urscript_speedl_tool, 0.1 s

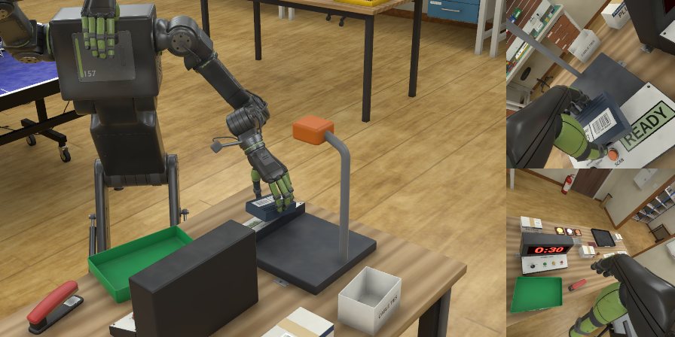R -345 438 1545, 0 100 0, 4 0 -100, 96, tips 15 -12 123, 21 106 124, 4 106 125, -13 107 122, -28 104 102. L 8 884 1582, 6 100 5, -64 0 77, 74, tips 15 -6 125, 21 -95 126, 4 -95 125, -13 -89 121, -27 -90 109. Camera 1748, -2 45 90, 100 4 0

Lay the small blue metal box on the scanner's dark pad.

speedl(in_tool([0.000, 0.000, 0.000, 0.00, 0.00, 0.00]), a=5) # right
rq_move(0) # right
set_thumb([0.000, 0.000, 0.000]) # right
set_index([0.000, 0.000, 0.000]) # right
set_middle([0.000, 0.000, 0.000]) # right
set_ring([0.000, 0.000, 0.000]) # right
set_little([0.000, 0.000, 0.000]) # right
speedl(in_tool([-0.020, -0.225, 0.010, 0.00, -0.08, -0.26]), a=5) # left
rq_move(97) # left
set_thumb([0.000, -0.010, 0.000]) # left
set_index([0.000, 0.000, 0.000]) # left
set_middle([-0.004, 0.011, 0.000]) # left
set_ring([0.000, 0.000, 0.000]) # left
set_little([0.000, 0.000, 0.000]) # left
